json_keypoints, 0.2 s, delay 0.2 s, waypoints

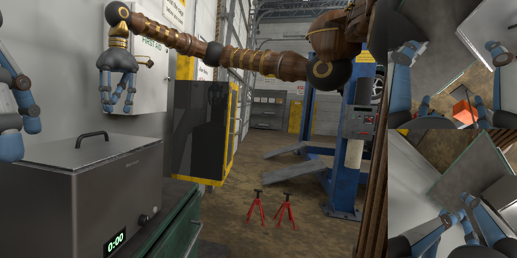R 739 -75 251, 0 0 -100, 0 100 0, 0, tips 0 25 163, 36 5 190, -1 38 190, -38 4 190. L 595 452 235, 0 0 -100, 0 -100 0, 195, tips 0 110 179, 110 0 179, 0 -110 179, -110 0 179. Camera 266 602 288, 28 -95 -13, -95 -29 6
{"right": {"points": [739.7, -74.7, 370.9, 739.4, -85.1, 251.0, 739.4, -65.1, 250.9], "thumb": [0.0, 24.6, 163.2], "index": [36.3, 5.3, 189.7], "middle": [-0.9, 37.9, 190.1], "ring": [-38.2, 3.6, 190.2]}, "left": {"points": [595.7, 451.8, 354.9, 595.4, 343.9, 235.0, 595.5, 559.3, 234.7], "thumb": [0.0, 109.7, 178.8], "index": [109.8, 0.0, 178.8], "middle": [0.0, -109.7, 178.9], "ring": [-109.8, 0.0, 178.8]}}

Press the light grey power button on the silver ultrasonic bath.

{"right": {"points": [739.8, -74.9, 370.7, 739.6, -85.2, 250.7, 739.6, -65.2, 250.6], "thumb": [0.0, 6.0, 175.7], "index": [28.5, 0.6, 147.7], "middle": [0.1, 30.9, 148.6], "ring": [-29.5, 0.6, 148.1]}, "left": {"points": [595.9, 451.7, 355.0, 595.8, 344.0, 235.1, 595.9, 559.4, 235.0]}}
